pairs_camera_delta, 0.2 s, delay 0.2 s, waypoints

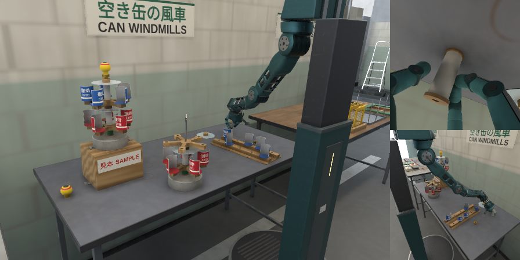R 234 -25 1950, -27 60 75, -89 13 -43, 25, tips 0 -46 154, 7 4 152, -7 4 152. Base. Camera 643, 2 -95 -32

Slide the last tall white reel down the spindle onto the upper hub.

position x=+0 y=+0 z=+0 rotation rx=-0.5 ry=-0.2 rz=+0.4 grip=-18 thumb thumb_x=+0 thumb_y=+6 thumb_z=+3 index index_x=-3 index_y=-1 index_z=-1 middle middle_x=+2 middle_y=-2 middle_z=-1 | base forward=+0 left=+0 turn_left=+0.1
